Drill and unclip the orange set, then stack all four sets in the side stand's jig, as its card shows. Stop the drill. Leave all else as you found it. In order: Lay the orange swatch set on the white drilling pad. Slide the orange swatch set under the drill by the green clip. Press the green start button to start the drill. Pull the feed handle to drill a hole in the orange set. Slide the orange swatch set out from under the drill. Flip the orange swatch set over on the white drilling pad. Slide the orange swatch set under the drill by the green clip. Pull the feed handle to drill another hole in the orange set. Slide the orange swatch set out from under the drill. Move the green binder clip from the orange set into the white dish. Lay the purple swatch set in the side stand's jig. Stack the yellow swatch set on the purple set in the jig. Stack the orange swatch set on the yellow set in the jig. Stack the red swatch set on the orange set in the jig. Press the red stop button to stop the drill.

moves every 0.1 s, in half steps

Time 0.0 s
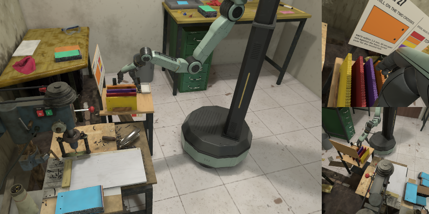C538 R455717583500600500408500539115t519487648i527625649m505626650r484626645e561689601

hold
hold
Ri501500500m501500500r500488501
Ri502500500m502500500r500451492
Ri503500500m502500500r502431465
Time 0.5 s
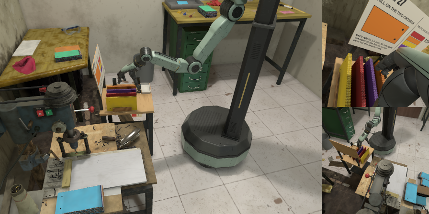C538 R455717583500600500408500539115t519487648i529625649m507626650r483589642e561689601

Rm502500500r503443438
Rr504475447
hold
Rr500500492
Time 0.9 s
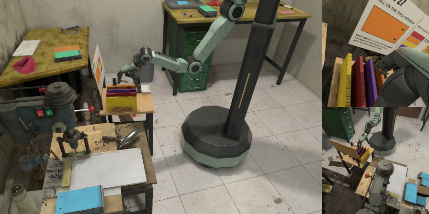C538 R455717583500600500408500539115t519487647i530625649m508626650r487548581e561689601

Ri500499500
R498500507498508501500t500504501i500494501m500496500
R494500515497520502500t500507501i500491501m500493500
R488500527494534505500t500509501i500489500m500490500
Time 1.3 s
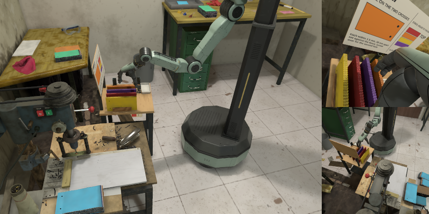C538 R454717585499600498413500549107t520493649i530616650m508620650r487548580e561689601

R483498536491548507500t500510500i500490500m500490500
R479498542489556509500t500510500i500490500m500490500
R479498544490560510500t500510500i500490500m500490500
R480500546490562510500t500510500i500490500m500489500
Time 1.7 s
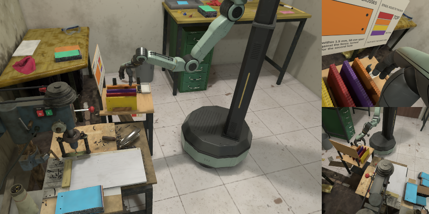C538 R449717594489599492442500582080t520505649i530603650m508607650r487548580e557686601

R480500546490562510500t500511500i500490500m500489500
R483500544492556509500t500511500i500490500m500489500
R486498534495548509500t500510500i500489500m500489500
R488498524496536508500t500510500i500489500m500489500
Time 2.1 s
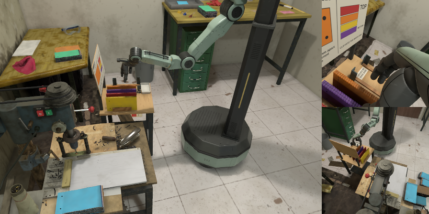C538 R446717603479597493479502598053t520519649i530589650m508592650r487548580e550681600

R494500518497524505500t500509500i500489500m500489500
R496498511498514501500t500509500i500495500m500490500
Rt500510500i500495500m500495500
R500500500500500500500t500503500m500496500
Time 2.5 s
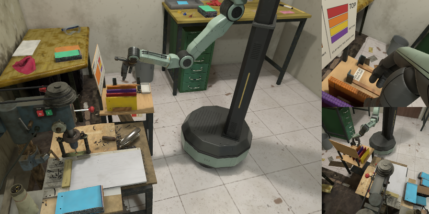C538 R445717605477597494488503599032t520530649i530580650m508581650r487548580e547679600

Rt500504500
Rt500503499i500498499m500498499r500500499
R497516505499500493500t500501500i501500500m500499500
R487538513498500484500t500501500
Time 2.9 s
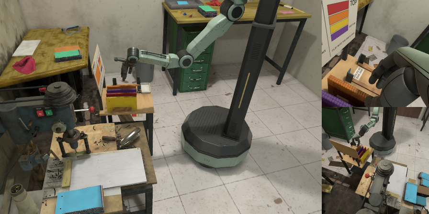C538 R444719606480598493488504599027t520532649i531578650m508579650r487548579e547678601

R482548516497498480500i500501500
R485548514497498480500r500500501
R488544514498500481500
R487540513496500482500
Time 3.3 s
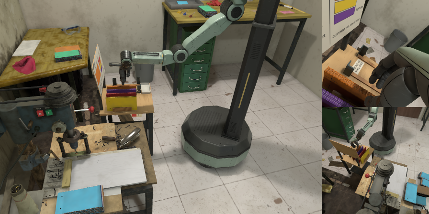C538 R442730609496599491488509599027t520533649i531579650m508579650r487548580e537669602

R490540510497498487500
R493540508499498493500
R498538504
R500530500500500500500
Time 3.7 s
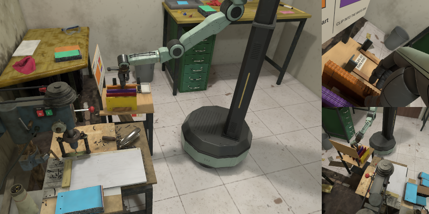C538 R441739610501599490488510599027t520533649i531579650m508579650r487548580e531661602

R502518499
hold
hold
hold
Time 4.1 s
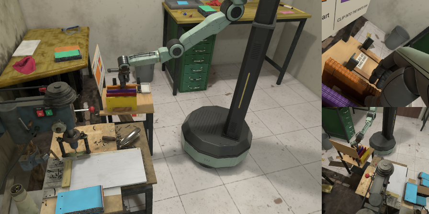C538 R441740610501599490488510599027t520533649i531579650m508579650r487548580e531661602

R499500498m500499500
R499500496t500504500i500497500m500496500
R501500494t500505500i500496500m500495500
Rt500505500i500496500m500495500
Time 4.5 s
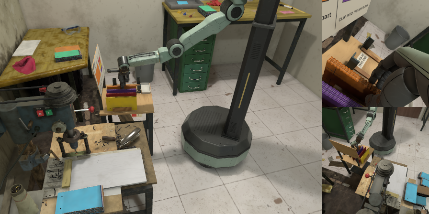C538 R441740609501599490488510599019t520537649i531576650m508575650r487548580e530660602

Rt499504500i500496500m500495500
Rt499504500i500496500m500495500
Rt500504500i500496500m500495500
Rt500499500i500495500m500499500
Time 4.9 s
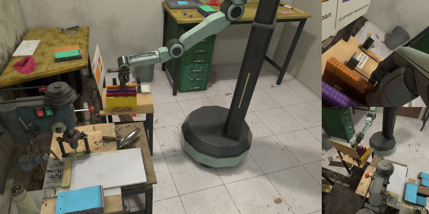C538 R441740609501599490488510599012t519540649i531571650m508570651r487548580e530660602

Ri500495500
R500500500t500502499i500499500m500498499
Rt501515496i499497498m500493497r500500498
Rt503526492i498492497m499489495r500500496
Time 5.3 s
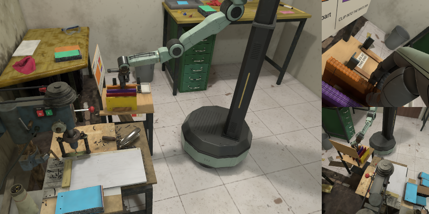C538 R441740609501599490488510599009t519541648i531570650m508569650r487548579e530660602

Rt504532488i498487495m499485493
Rt503529488i498486494r500500496
Ri497485494m499484492r500500497
R500496500t503528489i497486495r500500497
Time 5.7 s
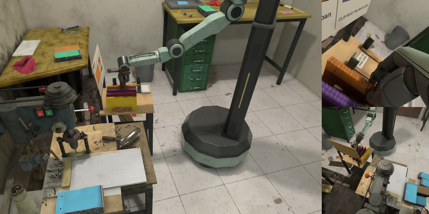C538 R441740609501599490488510599007t519543648i530569650m508569650r487548574e530660602

R500482500t503526490i498487495m499485493r500500497
R500464500
R500442500t503525490r500501497
R503432500i497488495m498486493r500501497
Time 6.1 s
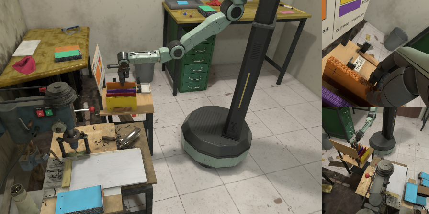C538 R441731609501599490488510599007t520543648i531569650m509569650r487549570e532663602

R521448507501500502500
R540470512504500502500r500501498
R548482516504502502500t502524491
R551482516505502503500
